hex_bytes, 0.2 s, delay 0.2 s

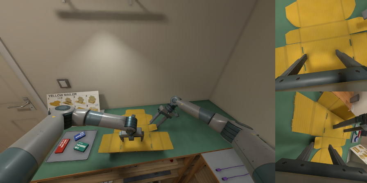R 140 628 520, -58 80 -12, -80 -59 -6, 65. L -41 668 404, -1 97 24, 100 0 3, 128. Base. Camera 685, 0 52 86, 100 0 0

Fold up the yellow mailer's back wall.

8007B988E7697B7658E178037FF805800800800000800800800
